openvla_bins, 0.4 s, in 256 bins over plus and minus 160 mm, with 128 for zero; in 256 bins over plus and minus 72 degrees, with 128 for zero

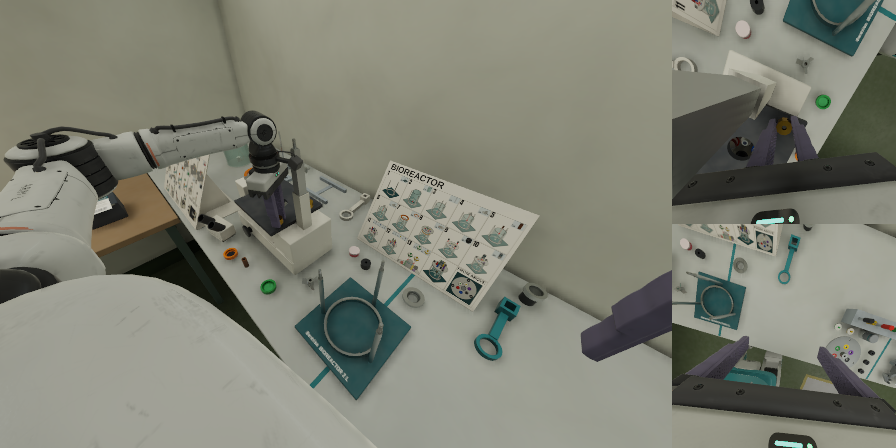R 287 131 166, 0 74 67, 81 40 -44, 128. L -168 -14 655, 0 74 67, -24 65 -72, 27. Base. Head 36 42. Camera 1369, 0 -74 -67

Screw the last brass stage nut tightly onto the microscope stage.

128 128 128 128 128 128 255 128 128 129 128 173 169 83 128 128 128 128 128
